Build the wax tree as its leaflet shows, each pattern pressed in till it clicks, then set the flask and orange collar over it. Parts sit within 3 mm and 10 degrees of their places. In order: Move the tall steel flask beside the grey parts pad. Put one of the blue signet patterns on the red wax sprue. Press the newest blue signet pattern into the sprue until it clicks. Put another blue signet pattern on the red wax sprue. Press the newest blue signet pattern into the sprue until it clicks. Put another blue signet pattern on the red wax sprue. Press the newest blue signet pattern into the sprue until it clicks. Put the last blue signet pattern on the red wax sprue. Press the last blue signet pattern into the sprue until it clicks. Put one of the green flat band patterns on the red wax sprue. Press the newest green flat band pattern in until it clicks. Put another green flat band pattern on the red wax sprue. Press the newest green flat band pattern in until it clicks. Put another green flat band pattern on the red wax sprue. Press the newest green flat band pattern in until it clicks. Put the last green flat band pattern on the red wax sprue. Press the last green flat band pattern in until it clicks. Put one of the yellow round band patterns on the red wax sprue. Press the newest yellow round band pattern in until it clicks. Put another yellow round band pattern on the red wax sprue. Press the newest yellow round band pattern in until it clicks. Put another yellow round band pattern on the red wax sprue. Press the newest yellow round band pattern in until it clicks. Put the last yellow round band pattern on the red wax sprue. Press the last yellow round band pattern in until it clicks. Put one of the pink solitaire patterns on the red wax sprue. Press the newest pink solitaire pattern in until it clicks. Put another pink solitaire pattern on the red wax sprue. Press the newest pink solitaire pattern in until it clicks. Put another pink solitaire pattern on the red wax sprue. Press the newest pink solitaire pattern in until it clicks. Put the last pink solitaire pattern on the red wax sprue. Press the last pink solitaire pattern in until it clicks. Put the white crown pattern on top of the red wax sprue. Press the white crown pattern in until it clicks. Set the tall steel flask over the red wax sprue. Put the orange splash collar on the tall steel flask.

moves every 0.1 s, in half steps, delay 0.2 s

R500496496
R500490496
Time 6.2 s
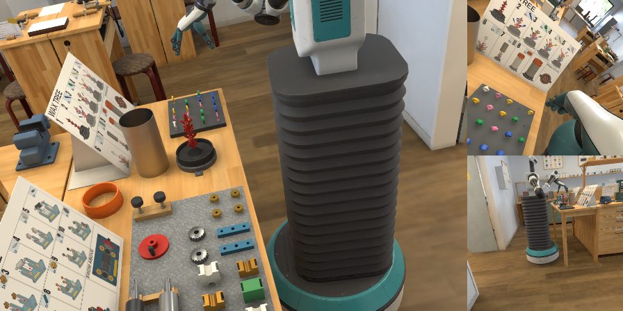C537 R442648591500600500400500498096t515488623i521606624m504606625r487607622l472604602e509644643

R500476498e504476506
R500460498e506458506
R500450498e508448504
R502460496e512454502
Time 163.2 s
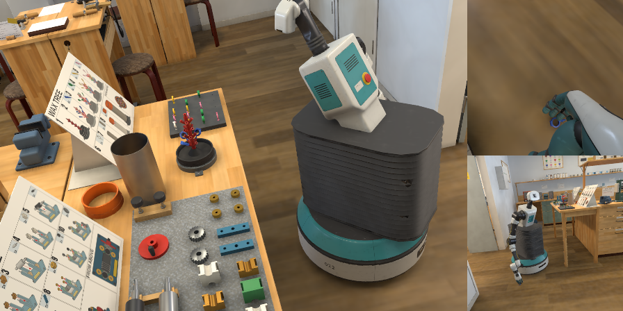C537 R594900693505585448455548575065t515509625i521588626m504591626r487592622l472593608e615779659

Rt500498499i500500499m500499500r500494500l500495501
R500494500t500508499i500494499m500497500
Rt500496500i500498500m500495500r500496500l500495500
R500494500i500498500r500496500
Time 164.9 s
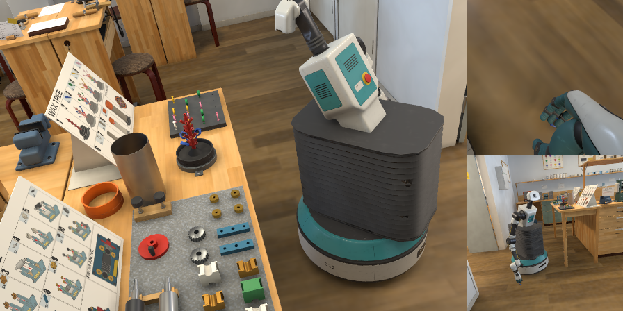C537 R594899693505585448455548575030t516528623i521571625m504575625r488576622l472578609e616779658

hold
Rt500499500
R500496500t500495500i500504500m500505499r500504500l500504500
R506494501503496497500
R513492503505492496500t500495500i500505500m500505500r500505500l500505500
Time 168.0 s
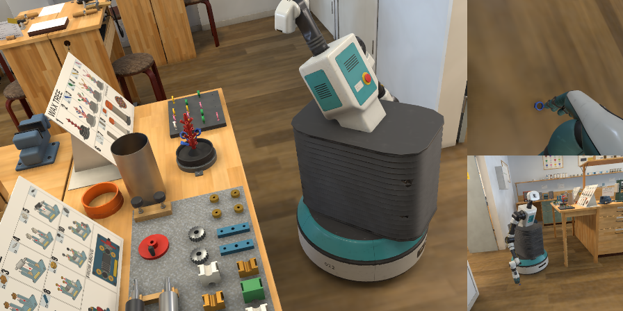C537 R606897696531590468438544565094t515494625i521601626m504605625r487603622l472602603e622776653

R500506500502472496500t500501499i500500499r500495500l500496502
R500506500502472499500i500504498m500496499r500497500
R497506500502470499500t500500499i500498498m500496500r500495500l501499501
R497506500502470496500t499503500m500495500r500497500l500499500
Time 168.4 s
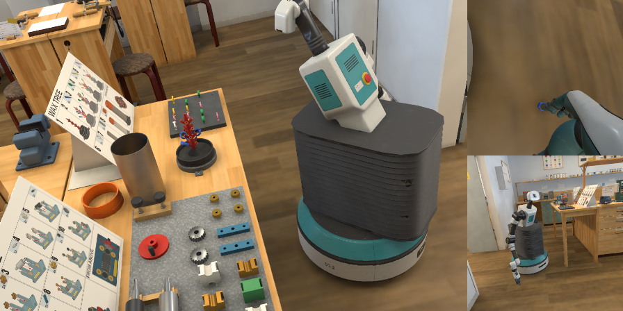C537 R606899696539589476427546551085t515498625i521595627m504599625r487597622l472599605e619778654

R499506498502472496500t500508501i500503499m500498500r500499500l500498501
R502506499500472497500t501523500i500497502m500493500r500499500l500497501
R500506500502472499500t500502500i500498500m500499500
R500506500502472499500t500510500i500489500m500496500
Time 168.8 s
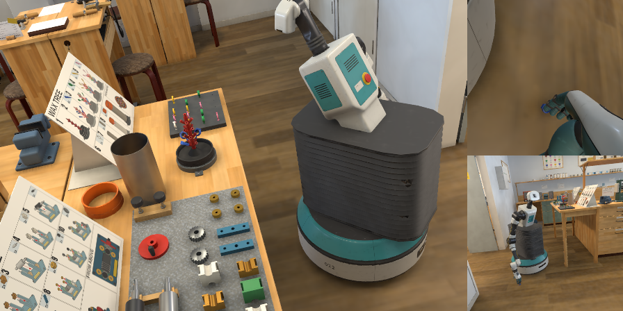C537 R606901696545588486419547535078t515503625i521597626m504595625r487594622l472595607e616779655

R500506500500474497500t499488499i500501498m500502500
R498502501500484497500
R500498500502494499500
hold
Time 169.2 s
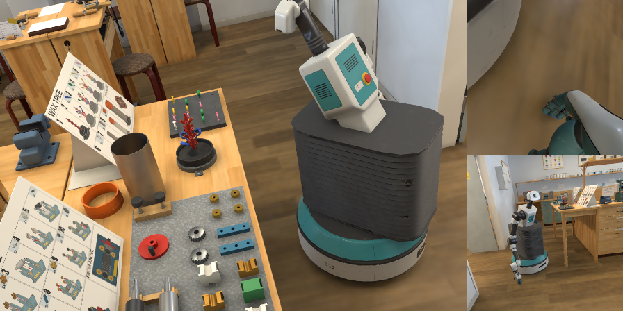C537 R606902697548588495414548519069t515507625i521590626m504592625r487594622l473591608e614780657

hold
hold
R498498501496488501500
R497500505493480501500
R498500507493484501500
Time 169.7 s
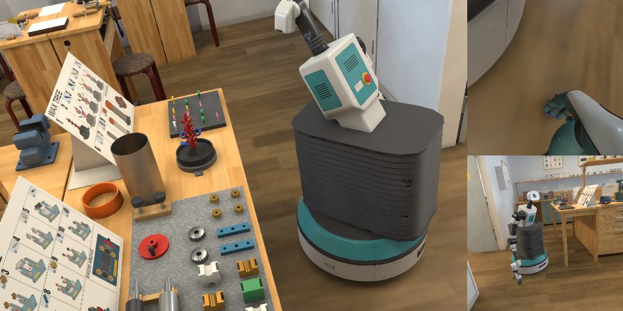C537 R607903697548588496414548518077t515501624i521593625m504593625r487594622l473591608e613780657

R500500503
hold
hold
hold
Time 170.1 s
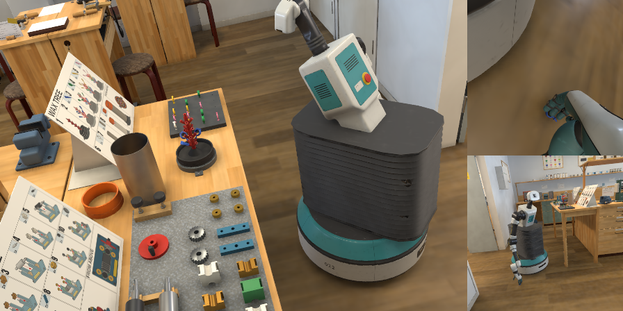C537 R606903698548588497413548508077t515501624i521593625m504593625r487594622l473591608e612780660

R499500498
R497502500
R497502500
R500500500
R502500499
